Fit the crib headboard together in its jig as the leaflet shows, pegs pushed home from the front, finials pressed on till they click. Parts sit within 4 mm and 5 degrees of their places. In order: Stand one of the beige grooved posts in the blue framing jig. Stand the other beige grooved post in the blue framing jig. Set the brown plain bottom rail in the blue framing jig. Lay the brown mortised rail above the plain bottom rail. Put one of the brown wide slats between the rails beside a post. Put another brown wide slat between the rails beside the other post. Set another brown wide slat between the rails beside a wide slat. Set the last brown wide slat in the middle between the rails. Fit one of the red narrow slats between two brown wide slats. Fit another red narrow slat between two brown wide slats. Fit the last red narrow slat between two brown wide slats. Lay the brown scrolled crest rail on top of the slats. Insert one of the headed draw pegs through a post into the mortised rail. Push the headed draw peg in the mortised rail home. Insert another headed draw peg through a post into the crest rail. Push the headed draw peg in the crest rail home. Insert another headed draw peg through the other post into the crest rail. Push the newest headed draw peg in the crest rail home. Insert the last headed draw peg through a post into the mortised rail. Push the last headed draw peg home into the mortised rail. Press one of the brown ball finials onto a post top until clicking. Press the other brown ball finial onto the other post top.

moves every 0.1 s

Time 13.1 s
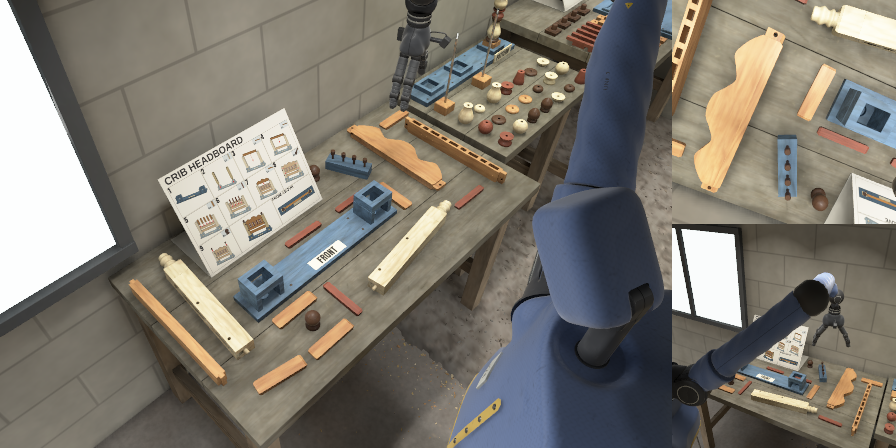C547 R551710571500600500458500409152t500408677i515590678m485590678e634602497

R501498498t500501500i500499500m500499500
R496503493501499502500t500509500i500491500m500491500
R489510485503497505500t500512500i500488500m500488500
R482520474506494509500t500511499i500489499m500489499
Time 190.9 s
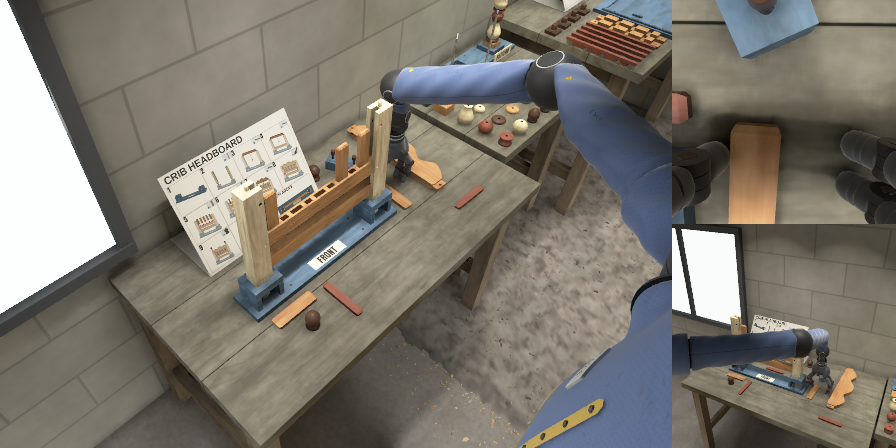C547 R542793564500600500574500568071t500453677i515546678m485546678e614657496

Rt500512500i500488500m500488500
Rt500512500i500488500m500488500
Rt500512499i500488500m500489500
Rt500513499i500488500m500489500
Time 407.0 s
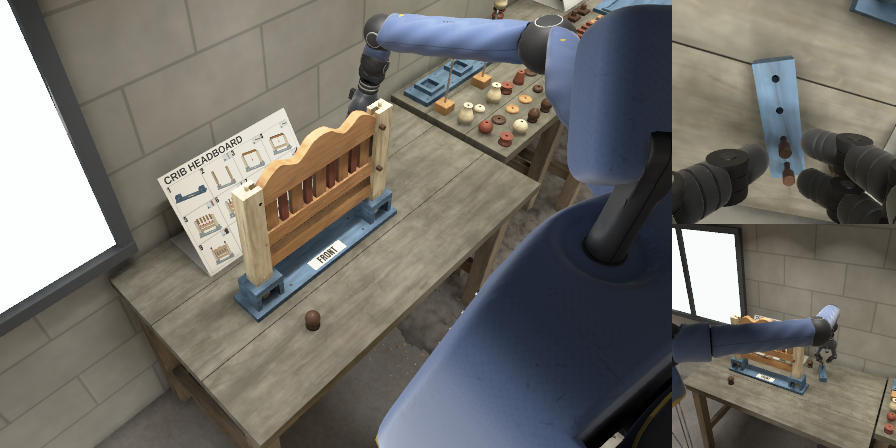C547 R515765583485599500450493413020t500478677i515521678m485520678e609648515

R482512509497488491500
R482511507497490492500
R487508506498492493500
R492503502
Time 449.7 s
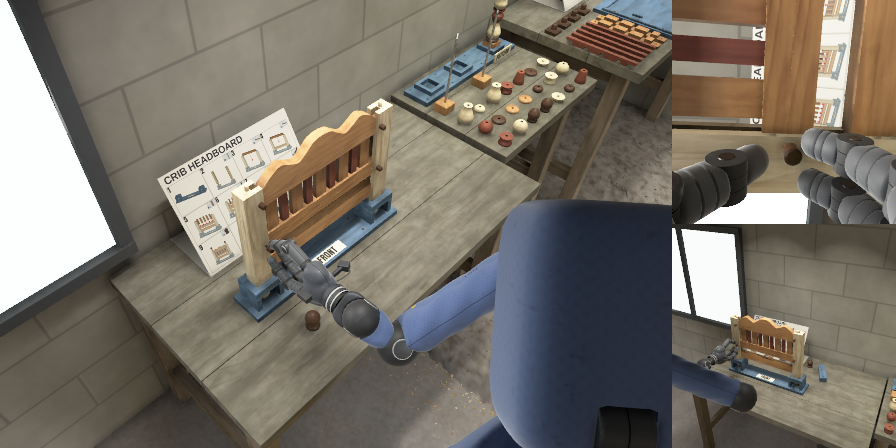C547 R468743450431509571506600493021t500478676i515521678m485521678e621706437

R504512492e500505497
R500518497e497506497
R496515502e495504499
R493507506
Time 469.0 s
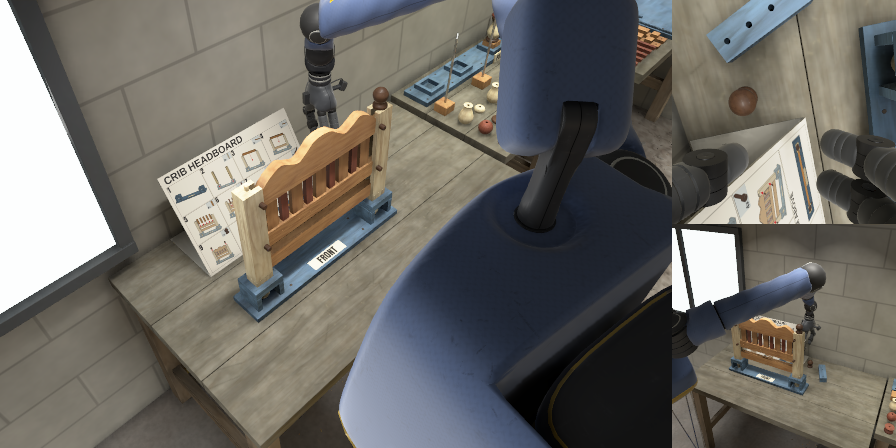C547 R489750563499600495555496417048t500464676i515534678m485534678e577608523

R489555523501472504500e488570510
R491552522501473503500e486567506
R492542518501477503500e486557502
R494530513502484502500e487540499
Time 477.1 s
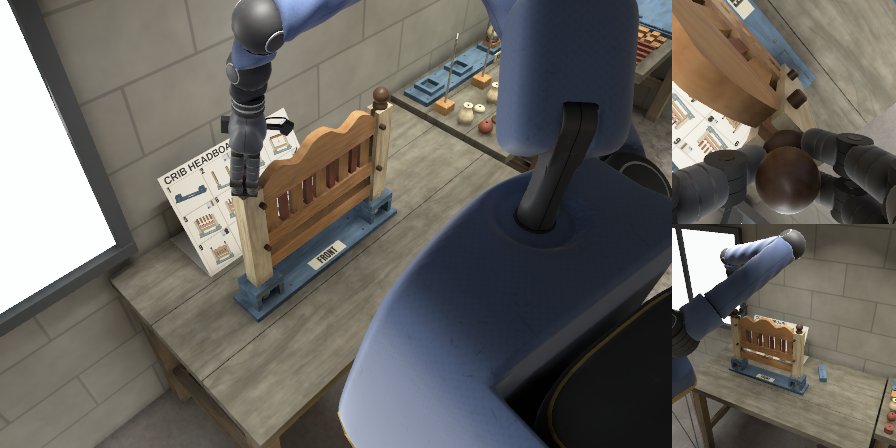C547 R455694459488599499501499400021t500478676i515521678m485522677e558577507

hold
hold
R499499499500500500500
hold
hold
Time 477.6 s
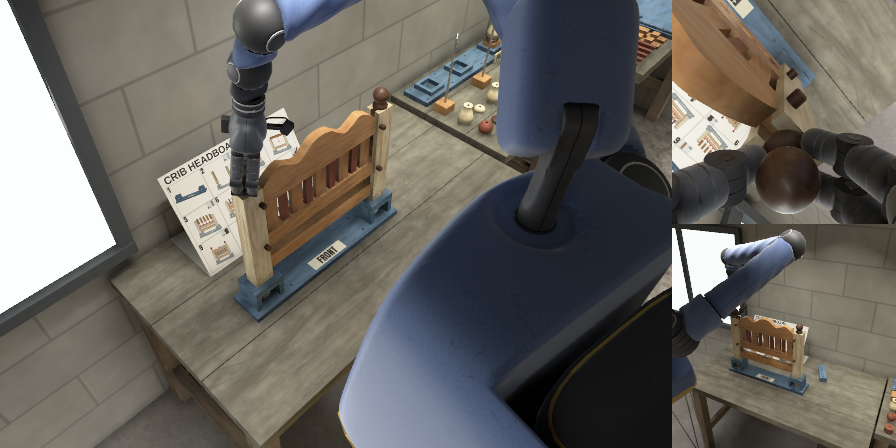C547 R455694459487599499501499400021t500478676i515521678m485522677e559577507

hold
R500499498500500500500
hold
hold
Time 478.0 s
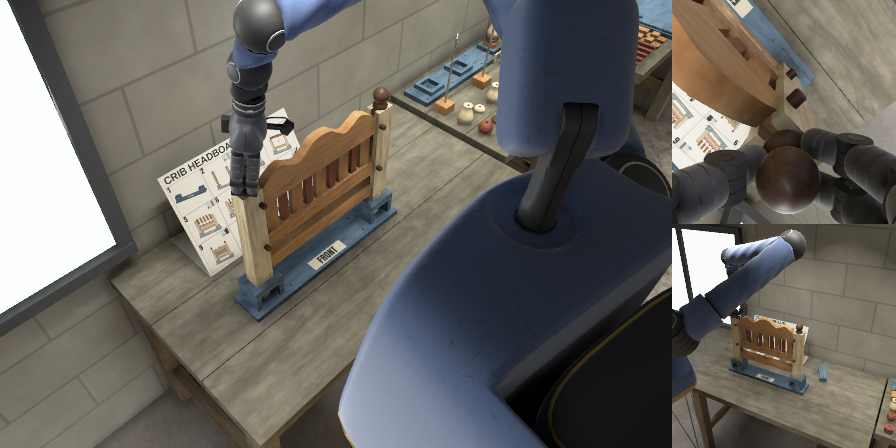C547 R455694459487599498501498400021t500478676i515521678m485522677e559577507

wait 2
Rt500513496i500488496m500490497
R500501498501500499500t500501500i500499500m500499500
R500502498t500499500i500501500m500501500
Rt500498500i500503500m500503500
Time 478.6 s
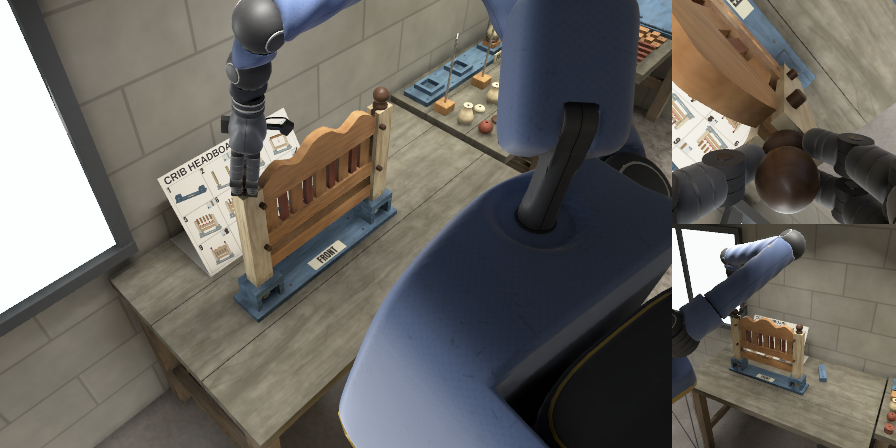C547 R455694459488599499501499400024t500476676i515522678m485523677e558577507

Rt500497500i500504500m500504500
Rt500492500i500510500m500508500
Rt500481500i500517500m500518500
Rt500475500i500519500m500518501
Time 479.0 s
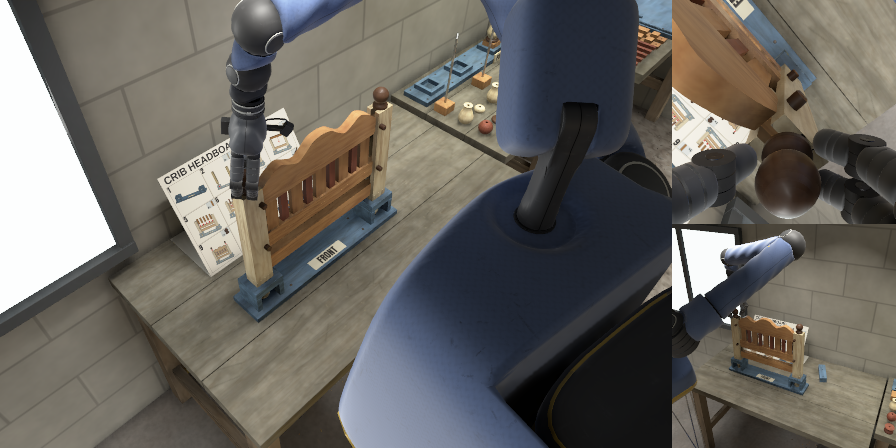C547 R455695459488599499501499400044t500466676i515532678m485533678e558577507

R500499498t500486500
Rm500505500
Rt500501500
hold
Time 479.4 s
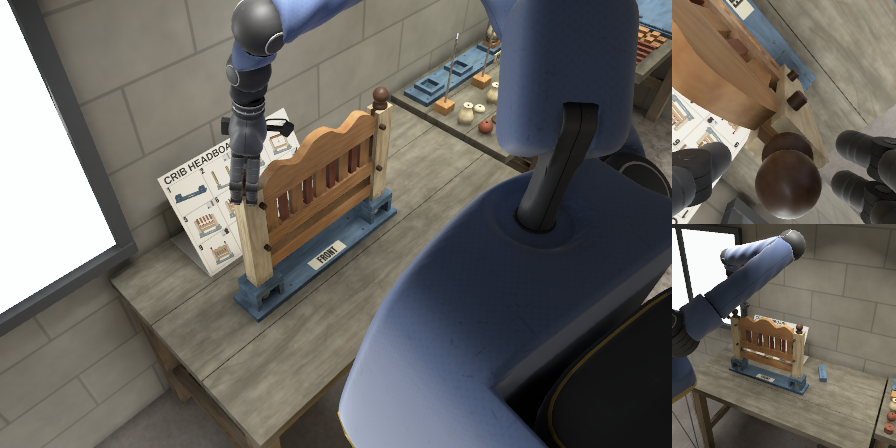C547 R455695459488599499501499400070t500452676i515545678m485545678e558577507

R500498498
R500496498
R500494498
R500493499
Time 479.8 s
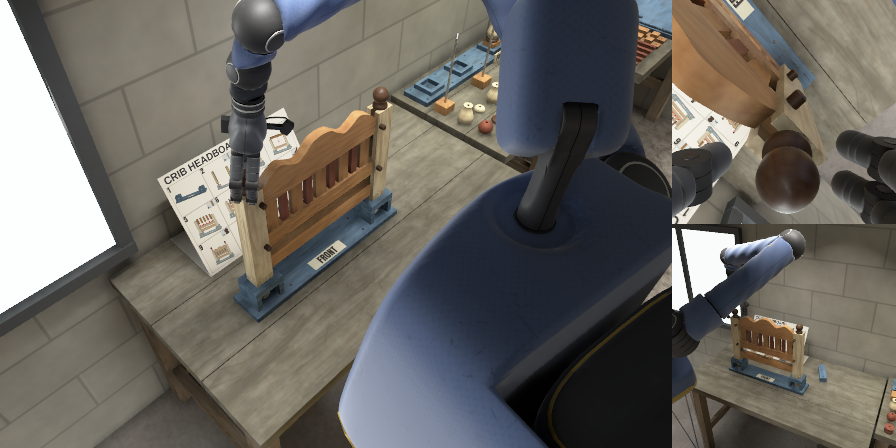C547 R455694459488599499501499400070t500452676i515545678m485545678e558577507

R500490499
R499483498
R501475497
R503468495e510482493
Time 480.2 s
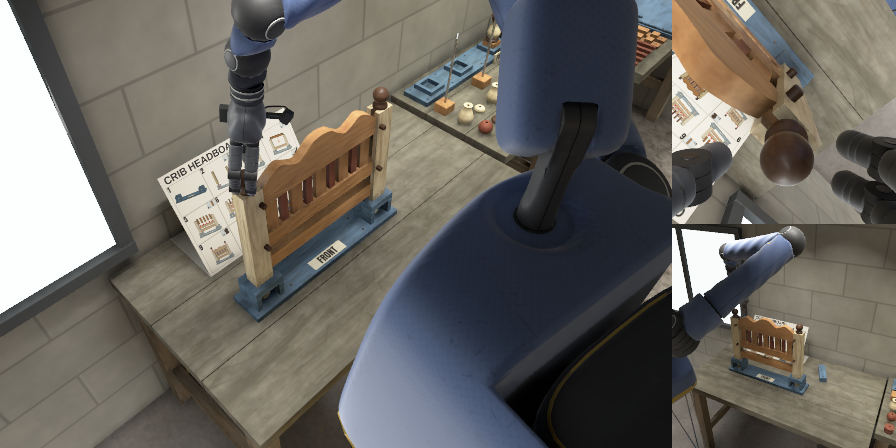C547 R455686459488599499501499400070t500452676i515545678m485545678e560574506

R510466487
R519468477
R526473471
R529474469e520484494
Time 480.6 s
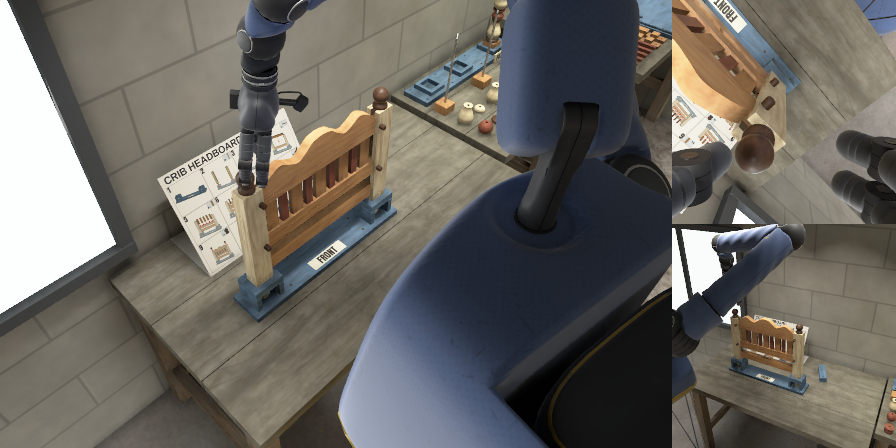C547 R464674450487599499501500400070t500452676i515545678m485545678e567565503

R526477472e518485494
R521482476e514489495
R512489484
R505495492
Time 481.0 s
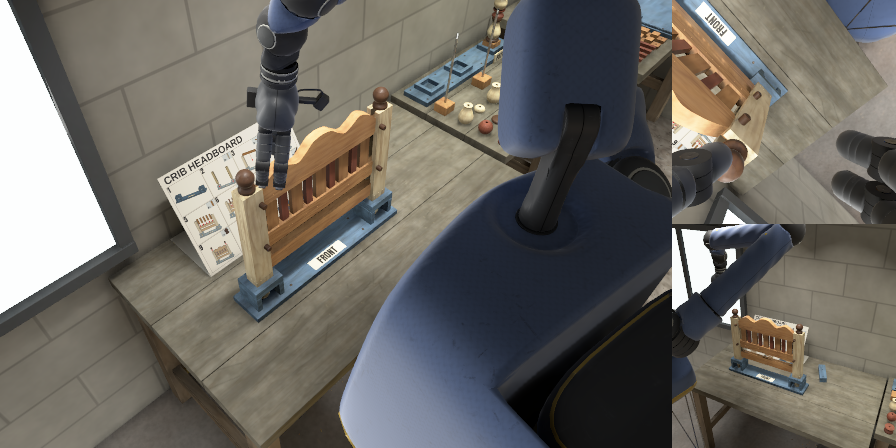C547 R472667442488599500501500400070t500452676i515545678m485545678e572560500

hold
hold
hold
hold
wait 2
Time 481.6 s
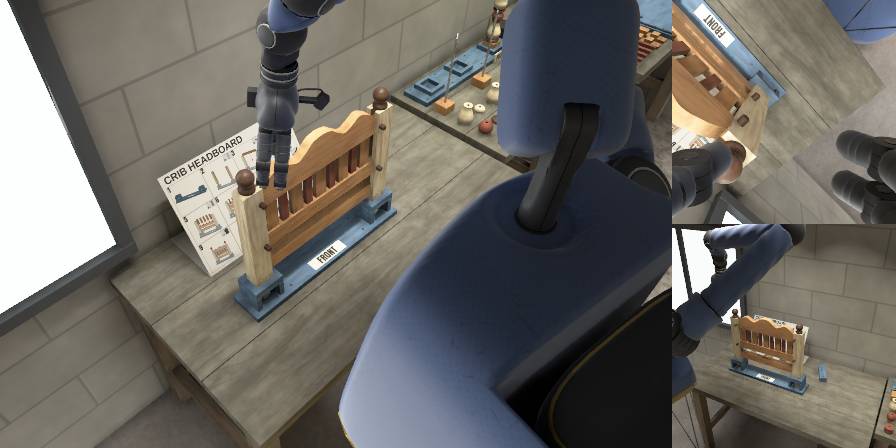C547 R472667442488599499501499400070t500452676i515545678m485545678e573560500

R499499497
hold
R500499498
hold
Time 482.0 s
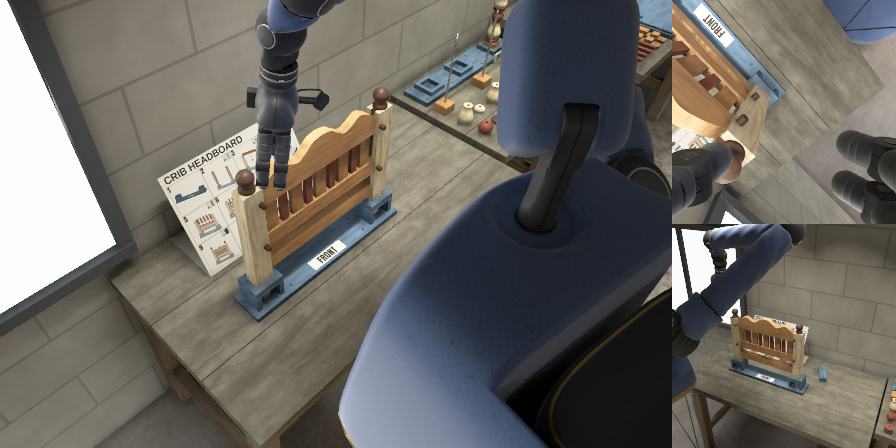C547 R472667442488599499501499400070t500452676i515545678m485545678e572560500

hold
hold
hold
hold
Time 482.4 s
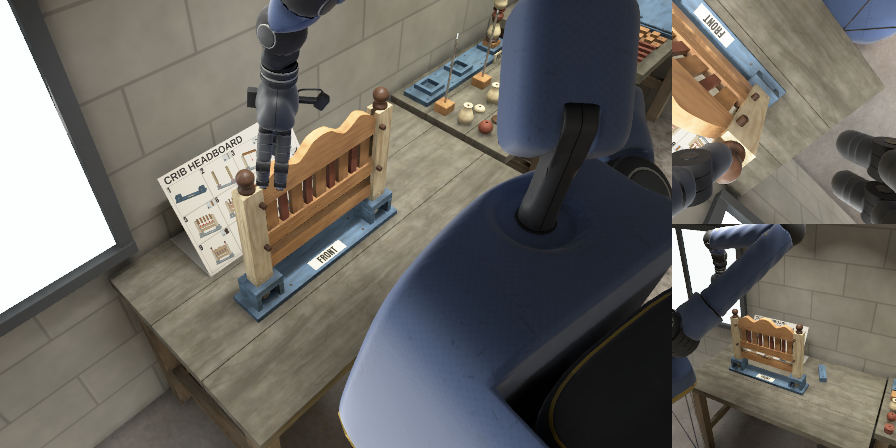C547 R472667442488599499501499400070t500452676i515545678m485545678e572560500

hold
hold
hold
hold
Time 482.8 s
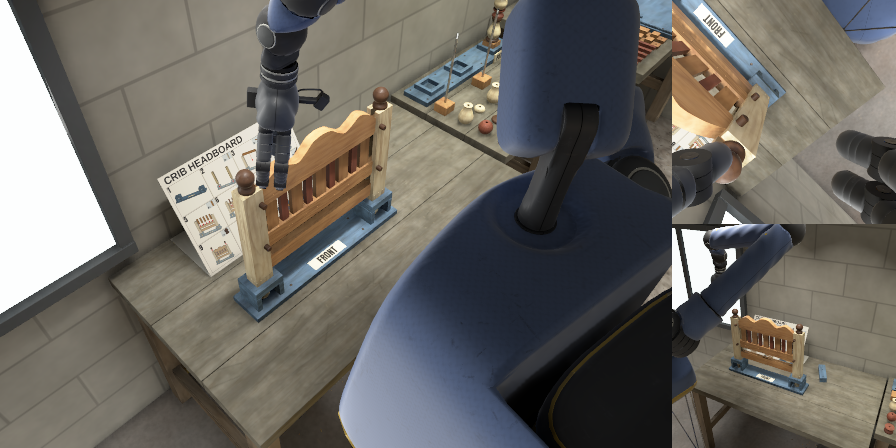C547 R472667442488599499501499400070t500452676i515545678m485545678e572560500

done
